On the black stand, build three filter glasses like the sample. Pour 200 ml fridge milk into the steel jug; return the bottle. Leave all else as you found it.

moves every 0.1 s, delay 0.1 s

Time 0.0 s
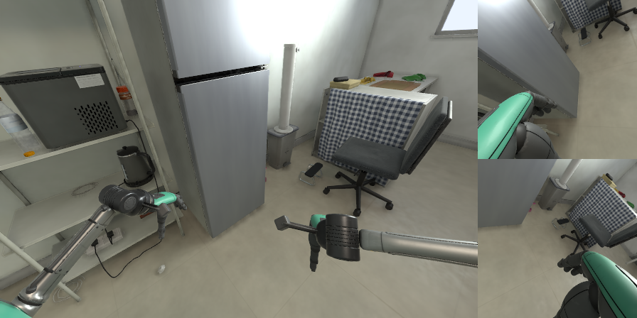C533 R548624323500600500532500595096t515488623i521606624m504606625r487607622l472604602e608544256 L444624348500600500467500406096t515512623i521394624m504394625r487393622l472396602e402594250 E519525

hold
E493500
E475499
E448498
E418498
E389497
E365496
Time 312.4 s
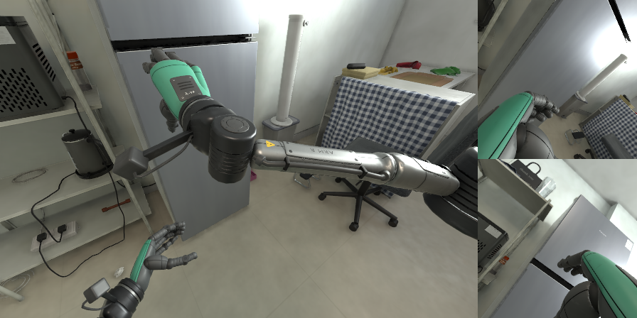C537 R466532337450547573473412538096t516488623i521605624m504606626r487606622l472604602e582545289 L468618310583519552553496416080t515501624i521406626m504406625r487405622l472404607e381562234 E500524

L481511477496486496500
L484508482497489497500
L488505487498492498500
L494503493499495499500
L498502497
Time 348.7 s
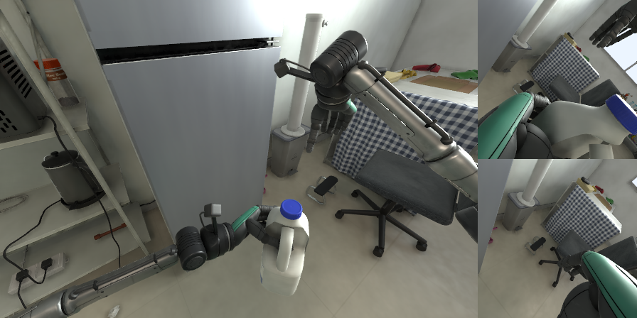C537 R554564353500600500561500579096t515488623i521606624m504607625r487607621l472603603e594555281 L531600313597518482484487402062t513495625i520418625m503416626r487414622l472412609e409589253 E500524

L482480535499485500500
L478483532499485500500
L474483531500485500500
L473485530499486500500t512461494l499501500
L473485529499486500500
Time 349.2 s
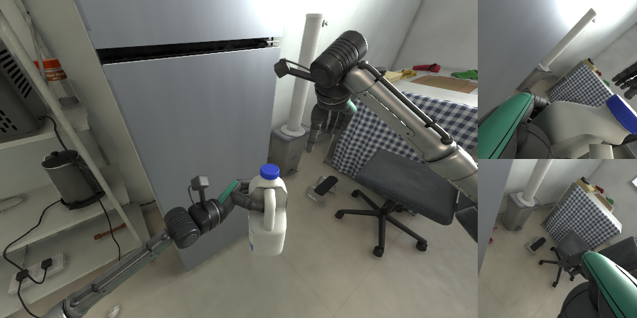C537 R554564353500600500561500579096t515488623i521606624m504607625r487607621l472603603e594555281 L519593332598518508510487401063t513495625i520418625m503416626r487414622l472412609e414596247 E500524

L476486526499487500500
L479486523499489500500
R500498499 L484489517499491500500l500502501
L489491512500493500500
L495494505
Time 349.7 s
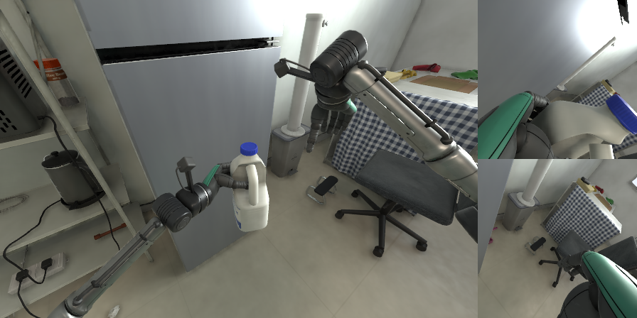C537 R554564353500600500561500579096t515488623i521606624m504607625r487607621l472603603e594555281 L509589344595519526529487405062t514495625i520418625m503417626r487414622l471412609e419599245 E500524

L498494501499499499500i500522497m502513498l500501500
hold
hold
L500497498499500500500
hold
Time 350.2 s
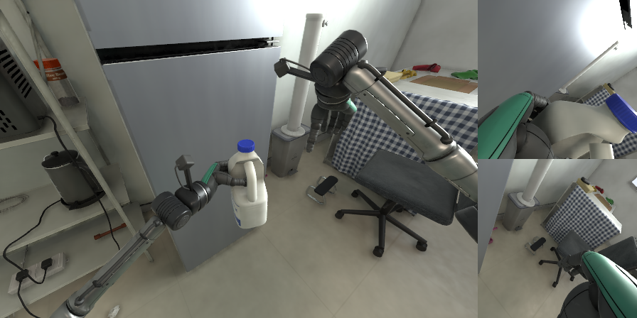C537 R554563353500600500561500579096t515488623i521606624m504607625r487607621l472603603e594555281 L509588345595519527529487405062t514495625i520418626m504417626r487414622l471412609e419599245 E500524

hold
L500496499
hold
hold
hold
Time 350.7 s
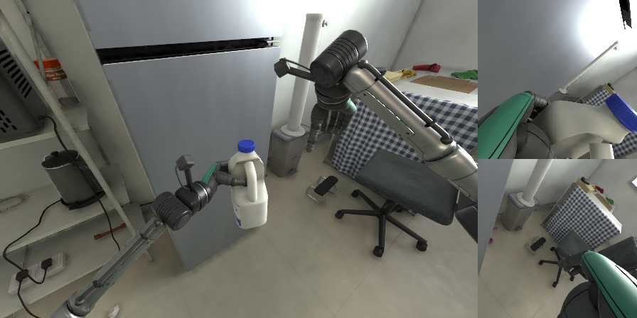C537 R554564353500600500561500579096t515488623i521606624m504607625r487607621l472603603e594555281 L509588345594519527529487405062t514495625i520418626m504417626r487414622l471412609e419599245 E500524

hold
Ri501500500r500484502l500497502
Ri502500500m501500500r501453492l503470506
Ri502500500m502500500r502436463l506443491
Rr502451445l507441463
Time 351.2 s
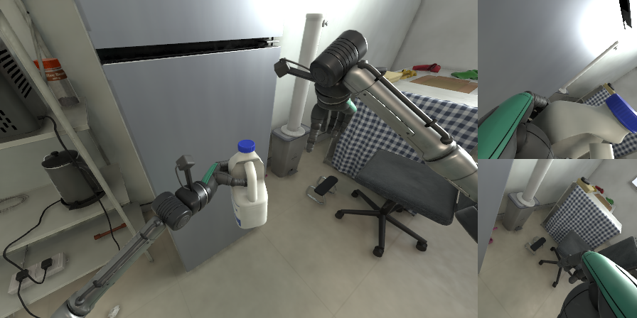C537 R554564353500600500561500579096t515488623i523606624m505607625r488561613l475573609e594555281 L509588345594519527529487405062t514495625i520418626m504417626r487414622l471412609e419599245 E500524

Ri501500500r501481456l504465453
Rr501497481l501491466 Li500522496l501501500
Rl500500488
Rr500500498l501500498
Rr500501496l501500498
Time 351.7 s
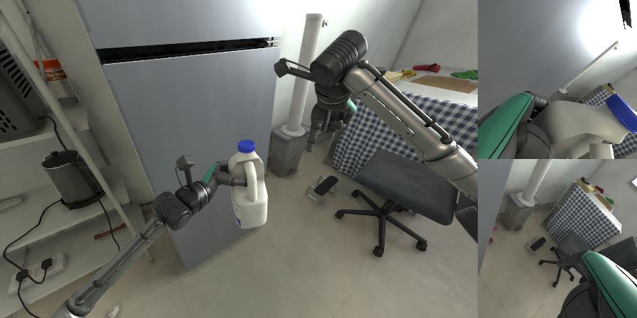C537 R554564353500600500561500579096t515488623i524606624m506607625r490540570l479538562e594555281 L509588345594519527529487405062t514495625i520418626m504417626r487414622l472412609e419599245 E500524

R500493498e497498499 L500491498e507500496
R500484497501500500500r500500498e494492497 L500482498e517496491
R500475497l500501499e491486495 L500472497500500500500e522489488
R500471497e486485495 L500469497e522484489
R500473498e484487496 L500471498e521482491
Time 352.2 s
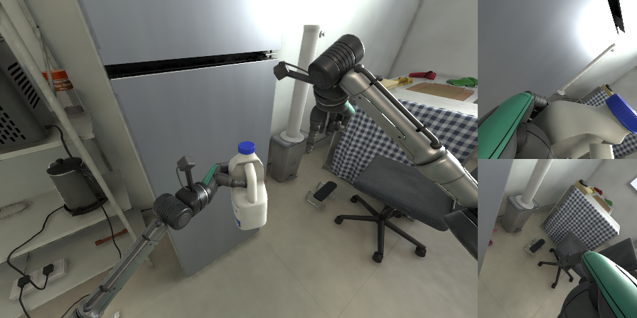C535 R554563357500600501561499579096t515488623i524606624m506607625r490540566l479539560e590558284 L509587349594519527530489405062t514495625i520418626m504417626r487414622l472412609e427604245 E500524

R499479499e486488495 L500476499e517481492
R499482500e485489494 L500480499e516481492
R500485500e484491494 L500484499498500499500e516481491
R500492499500500500500e486497493 Le515485491
R500500499e491502496 L500497498498500500500e511494494
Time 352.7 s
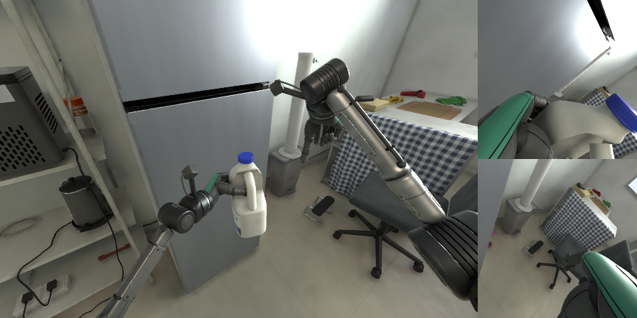C532 R554568363500600500561500579096t515488623i524606624m506607625r490540566l479539560e582567287 L509592356594518527530488405062t514495625i520418626m504417626r487414622l472412609e436608246 E500524

Le505501498
hold
hold
hold
hold
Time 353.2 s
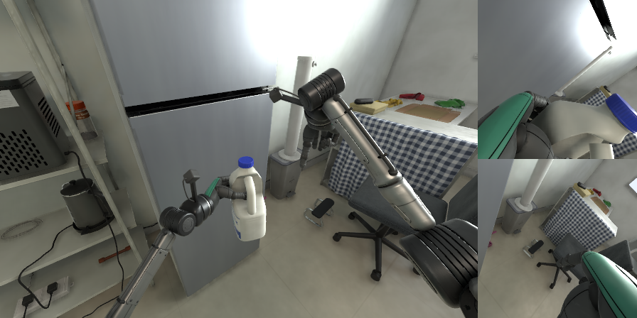C532 R554569363500600500561500579096t515488623i524606624m506607625r490540566l479539560e581568287 L509593355594519527530488405062t514495625i520418626m504417626r487414622l472412609e437609246 E500524

hold
hold
hold
hold
L499496499
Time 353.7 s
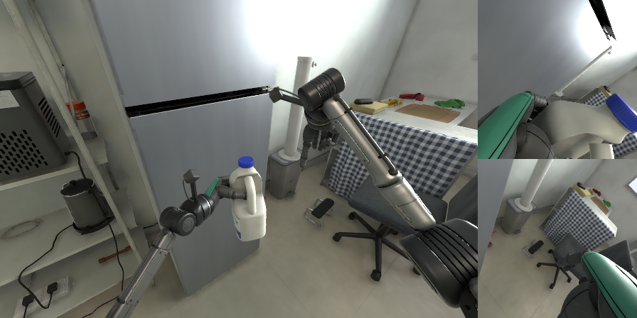C532 R554569363500600500561500579096t515488623i524606624m506607625r490540566l479539560e581568287 L509593355594519527530488405062t514495625i520418626m504417626r487414622l472412609e437609246 E500524

hold
hold
hold
hold
hold
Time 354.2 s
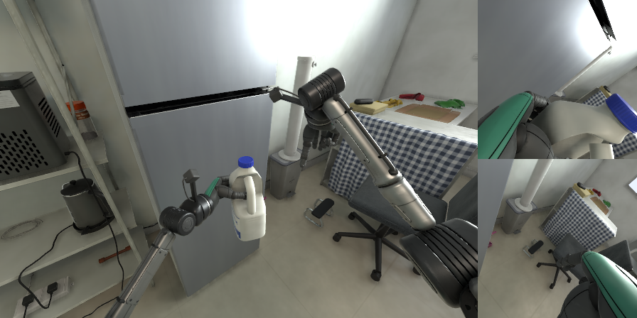C532 R554569363500600500561500579096t515488623i524606624m506607625r490540566l479539560e581568287 L509593356594519527530488405062t514495625i520418626m504417626r487414622l472412609e437609246 E500524

hold
hold
Le492497503
Le481493508
Le476490511
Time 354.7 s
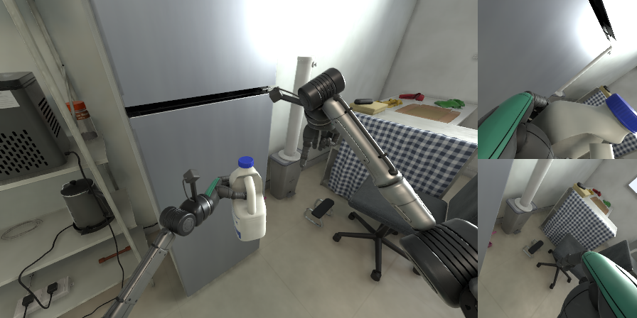C532 R554569363500600500561500579096t515488623i524606624m506607625r490540566l479539560e581568287 L509593356594519527530488405062t514495625i520418626m504417626r487414622l472412609e436608246 E500524

L499496499e476489511
Le484492508
hold
hold
hold
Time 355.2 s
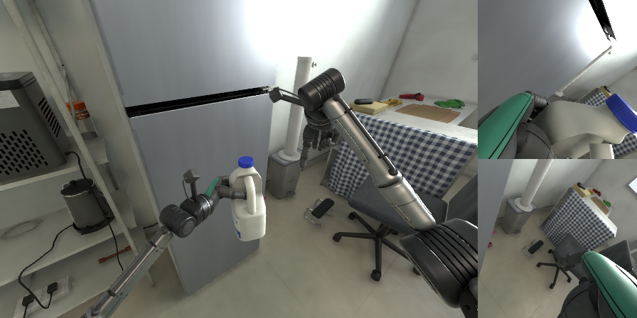C532 R554569363500600500561500579096t515488623i524606624m506607625r490540566l479539560e581568287 L509593355594519527530487405062t514495625i520418626m504417626r487414622l472412609e427604250 E500524

hold
hold
hold
hold
hold
